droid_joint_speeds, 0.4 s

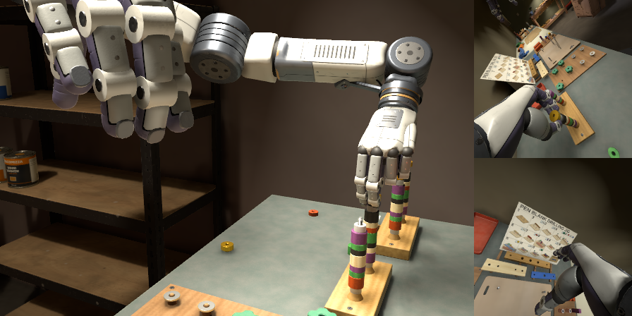R joints 79 6 -67 80 -140 94 -118, 633 53 356, 0 0 -100, 100 0 0, 96, tips 15 -12 123, 21 106 124, 4 106 125, -13 107 122, -28 104 102. L joints 49 50 -23 36 86 -96 -102, 537 541 153, 1 0 -100, -26 97 0, 17, tips 16 -31 124, 23 -63 126, 6 -63 126, -10 -42 56, -22 -42 51. Torso joints 856. Camera 870 -72 387, -70 67 -25, 69 72 0

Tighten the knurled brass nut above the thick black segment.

[0.00, 0.00, 0.00, 0.00, 0.00, 0.00, 0.00, 0.00, 0.000, 0.000, 0.000, 0.000, 0.000, 0.000, 0.000, 0.000, 0.000, 0.000, 0.000, 0.000, 0.000, 0.000, 0.000, 0.08, -0.03, -0.04, -0.09, -0.05, -0.06, -0.13, 0.98, 0.000, 0.000, 0.000, 0.000, 0.000, 0.000, 0.000, 0.000, 0.000, 0.000, 0.000, 0.000, 0.000, 0.000, 0.000, 0.000]
